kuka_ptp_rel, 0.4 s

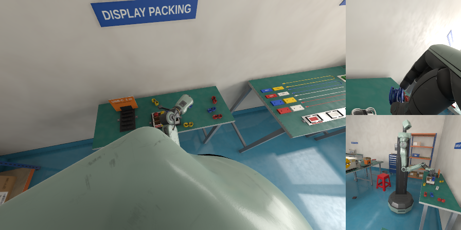R joints -67 -1 117 -52 -66 55, 431 418 938, 51 24 -82, 82 16 56, 16, tips 20 32 149, 20 81 150, 8 53 76, -14 51 68. Torso joints 632. Base. Head 56 59. Camera 68 56 1597, 29 43 -85, 83 -56 0

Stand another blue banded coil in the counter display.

PTP_REL {A1 -14.19, A2 -3.66, A3 7.01, A4 -5.61, A5 -16.14, A6 33.33}
GRIP(0.5)
